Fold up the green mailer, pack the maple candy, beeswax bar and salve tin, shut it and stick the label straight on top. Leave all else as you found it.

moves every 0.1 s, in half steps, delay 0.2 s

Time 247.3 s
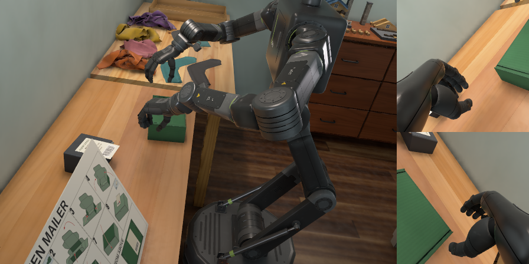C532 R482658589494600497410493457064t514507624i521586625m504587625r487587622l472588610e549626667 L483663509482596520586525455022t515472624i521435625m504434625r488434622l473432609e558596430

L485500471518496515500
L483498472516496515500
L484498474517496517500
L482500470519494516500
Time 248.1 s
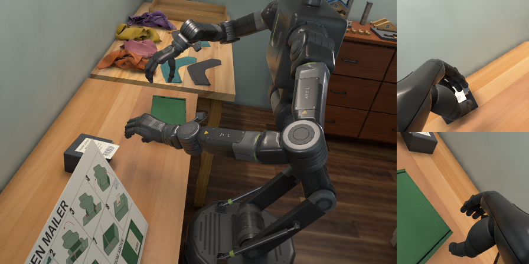C532 R482658589494600497410493457064t514507624i521586625m504587625r487587622l472588610e549626667 L474663494457578546577558474024t515473624i521434625m504434625r488433622l473431609e577616430

L483498466517494523500e525572548
hold
L498496501
hold
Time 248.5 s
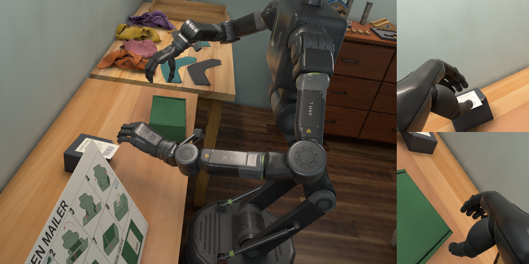C532 R482658589494600497410493457064t514507624i521586625m504587625r487587622l472588610e549625667 L469662486443562554566574486024t515473624i521434625m504434625r488433622l473431609e585633440

hold
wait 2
L500496504
hold
hold
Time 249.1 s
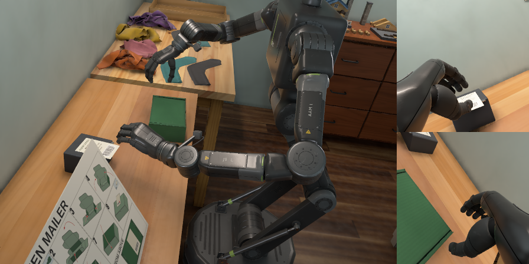C532 R482658589494600497410493457064t514507624i521586625m504587625r487587622l472588610e549626667 L469662486442561554566574487024t515473624i521434625m504434625r488433622l473431609e585634440

hold
L499528498504500516500
L498558494507502531500
L495572498509502535500
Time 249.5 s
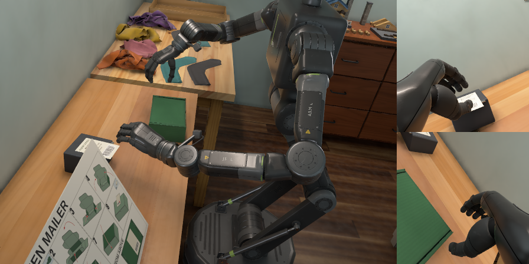C532 R482658589494600497410493457064t514507624i521586625m504587625r487587622l472588610e549626667 L469661486442560554565575487024t515473624i521434625m504434625r488433622l473431609e585634440

L485556501506500532500
L475542507505500524500
L467530510504500516500
L465514509501500508500
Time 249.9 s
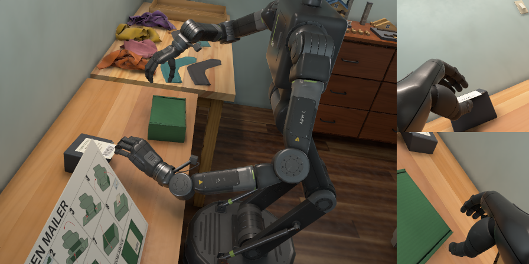C532 R482658589494600497410493457064t514507624i521586625m504587625r487587622l472588610e549626667 L466673486430543557546588490024t515473624i521434625m504434625r488433622l473431609e582648456

L467506508
L470500507
L475498507
L484498504
